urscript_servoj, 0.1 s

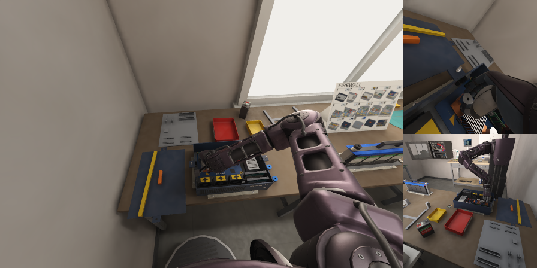R joints 81 38 -125 114 18 -56 102, 456 -99 58, 0 0 -100, 99 17 0, 18, tips 13 23 104, 20 53 105, 5 55 105, -8 34 54, -18 33 49. Torso joints 756. Base. Head -12 48. Camera 128 -18 655, 65 -14 -74, -21 -98 0
servoj([1.4115, 0.6687, -2.1900, 1.9868, 0.3212, -0.9842, 1.7724])
rq_move(198)
set_thumb([0.013, 0.023, 0.104])
set_index([0.020, 0.053, 0.105])
set_middle([0.005, 0.055, 0.105])
set_ring([-0.008, 0.034, 0.054])
set_little([-0.018, 0.033, 0.049])
set_torso([0.756])
set_base([0.000, 0.000, 0.0000])
set_head([-0.2105, 0.8366])

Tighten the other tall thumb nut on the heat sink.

servoj([1.3758, 0.6484, -2.1445, 1.9863, 0.3510, -1.0987, 1.8490])
rq_move(247)
set_thumb([0.015, 0.044, 0.097])
set_index([0.018, 0.042, 0.101])
set_middle([0.004, 0.045, 0.101])
set_ring([-0.008, 0.034, 0.052])
set_little([-0.017, 0.033, 0.048])
set_base([0.000, 0.000, 0.0002])
